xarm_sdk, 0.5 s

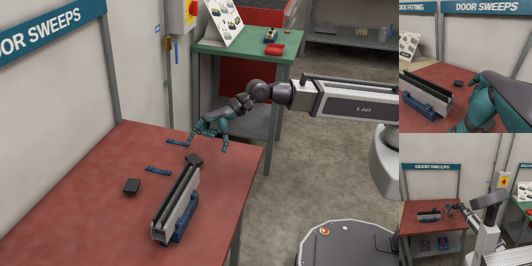R 674 300 163, 10 54 -84, 99 7 16, 64, tips 15 -10 122, 16 103 118, 6 36 88, -8 31 78, -18 32 70. Base. Camera 417 1191 834, 25 -79 -56, -95 -30 0
arm.set_servo_cartesian([674.0, 300.4, 162.6, 169.2, -31.7, 99.6])
arm.set_gripper_position(585)
arm.move_thumb(14.7, -9.6, 121.8)
arm.move_index(15.6, 102.8, 118.1)
arm.move_middle(5.8, 36.1, 88.3)
arm.move_ring(-8.3, 31.4, 78.2)
arm.move_little(-18.1, 32.0, 70.4)
base.move(0.0, 0.0, 0.0)

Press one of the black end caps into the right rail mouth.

arm.set_servo_cartesian([689.6, 282.7, 142.5, 167.6, -16.1, 108.5])
arm.set_gripper_position(379)
arm.move_thumb(15.4, 8.1, 122.0)
arm.move_index(15.4, 91.4, 121.5)
arm.move_middle(5.8, 35.9, 87.9)
arm.move_ring(-8.3, 31.2, 77.8)
arm.move_little(-17.8, 31.8, 70.5)
